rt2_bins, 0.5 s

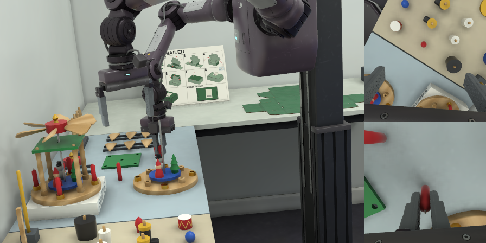R 386 -253 51, 0 0 -100, -86 50 0, 13. L 505 270 321, 0 0 -100, 93 36 0, 110. Base. Camera 557 1578 649, -13 -96 -26, -98 16 -9

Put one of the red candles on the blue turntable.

0 127 186 157 124 127 106 255 128 128 128 128 128 128 0 128 128 128
